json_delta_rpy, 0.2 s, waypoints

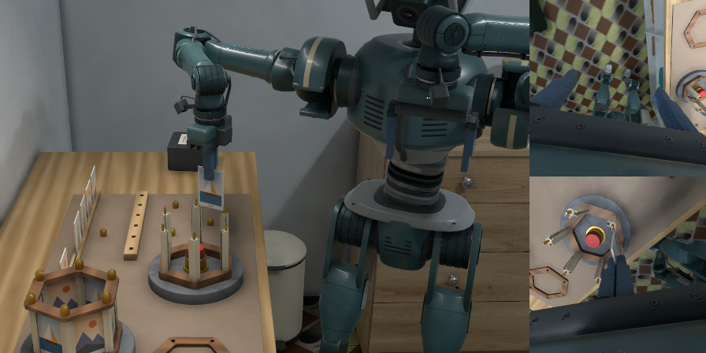R 288 -371 234, 0 0 -100, -100 9 0, 1. L 486 113 439, 0 0 -100, 0 -100 0, 110. Base. Camera 1663 298 934, -84 -33 -42, -38 93 2

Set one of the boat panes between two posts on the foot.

{"right": {"position": {"x": 0.7, "y": -0.1, "z": -4.2}, "grip": 0.00}, "base": {"forward": 0.1, "left": 0.1, "turn_left": 0.0}}
